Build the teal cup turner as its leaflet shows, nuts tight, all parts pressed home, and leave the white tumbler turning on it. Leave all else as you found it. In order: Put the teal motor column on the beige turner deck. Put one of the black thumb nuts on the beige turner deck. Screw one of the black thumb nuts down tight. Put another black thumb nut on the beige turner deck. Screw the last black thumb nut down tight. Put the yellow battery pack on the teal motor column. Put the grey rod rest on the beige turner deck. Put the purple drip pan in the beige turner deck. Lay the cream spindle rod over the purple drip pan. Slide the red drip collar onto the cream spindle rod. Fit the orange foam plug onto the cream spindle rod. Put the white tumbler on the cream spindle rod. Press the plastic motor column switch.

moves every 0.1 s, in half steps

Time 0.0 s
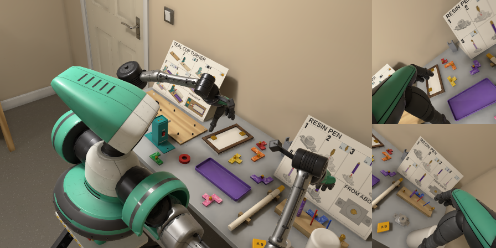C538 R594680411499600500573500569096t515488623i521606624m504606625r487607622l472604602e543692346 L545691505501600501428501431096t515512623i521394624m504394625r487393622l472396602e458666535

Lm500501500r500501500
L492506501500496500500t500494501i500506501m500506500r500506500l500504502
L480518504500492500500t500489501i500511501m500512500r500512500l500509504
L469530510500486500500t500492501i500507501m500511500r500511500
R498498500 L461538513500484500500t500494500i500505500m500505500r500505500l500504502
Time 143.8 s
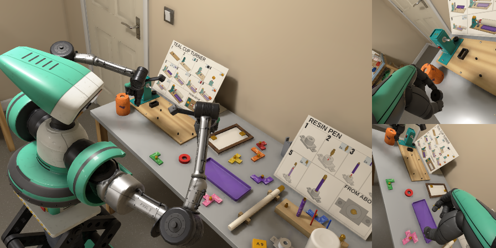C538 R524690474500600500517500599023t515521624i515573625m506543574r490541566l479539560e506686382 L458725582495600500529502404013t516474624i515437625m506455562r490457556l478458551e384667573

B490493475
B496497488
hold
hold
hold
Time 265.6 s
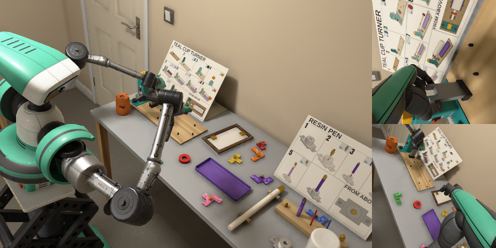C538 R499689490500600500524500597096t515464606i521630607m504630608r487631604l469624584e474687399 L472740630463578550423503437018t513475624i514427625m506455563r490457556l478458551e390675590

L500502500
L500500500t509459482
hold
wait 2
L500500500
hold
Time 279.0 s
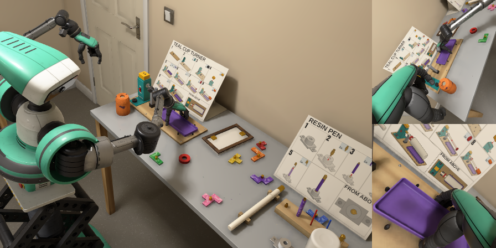C538 R501761597501600499574500567086t515495624i521597626m504595625r487600622l473592608e474707496 L402687605500600500400500490037t515489624i515418625m506457574r490460566l479461559e308684593

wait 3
R500498498
hold
Rt500503500m500497500
Rt500499500m500499500
Ri500501500m500501500r500501500l500501500
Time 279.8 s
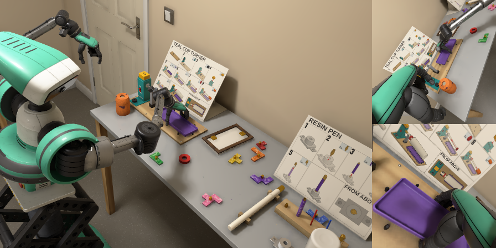C538 R501760597501600498574500567087t515494624i521597626m504595625r487600622l473593608e474707496 L402687605500600500400500490037t515489624i515418625m506457574r490460566l479461559e308684593

Rt500499500i500502500m500502500r500502500l500502499
Rt500499500i500503500m500503500r500503500l500503499
Rt500498500i500503500m500503500r500504500l500504498
Rt500492497i500508497m500511499r500508498l499510495
Rt500487494i500512494m500514497r500511496l499516491
Rt500490495i500514493r500508497l498516491
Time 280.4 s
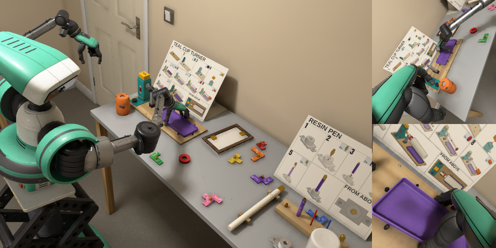C538 R501760597501600498574500567096t515485622i521604625m504607624r487609620l473600604e474707496 L402687605500600500400500490037t515489624i515418625m506457574r490460566l479461559e308684593

Rt500496498
Rt501500500i501505497l499503498
hold
Rt500501500
hold
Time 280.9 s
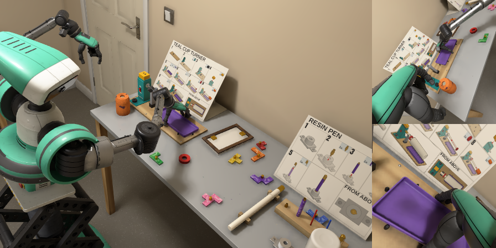C538 R501760597501600498574501567096t516482620i521610623m503612622r487613619l471610599e474707496 L402687605500600500400500490037t515489624i515418625m506457574r490460566l479461559e308684593

R500490498
R503470492
R507456491
R507456491
R505468492500498502500
